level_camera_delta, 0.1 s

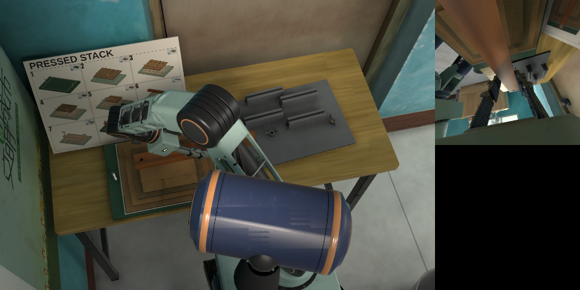R -38 1290 651, 66 74 15, -22 0 98, 39. Camera 2163, 0 89 45, 100 0 0

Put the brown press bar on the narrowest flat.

R446506490500501501490
